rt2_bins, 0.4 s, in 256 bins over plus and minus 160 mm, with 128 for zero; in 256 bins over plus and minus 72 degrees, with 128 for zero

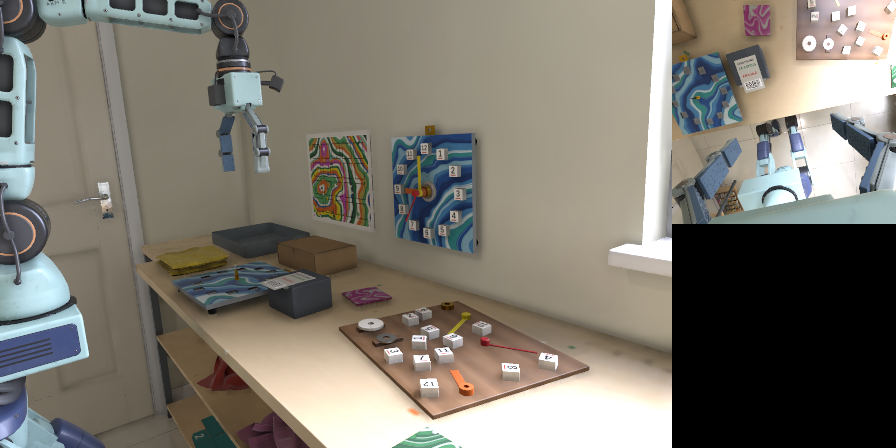R 415 -122 346, 0 0 -100, 0 -100 0, 138. Base. Camera 14 -979 404, 57 80 -18, 80 -59 -7

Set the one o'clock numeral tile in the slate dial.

0 128 128 128 128 128 128 0 146 78 127
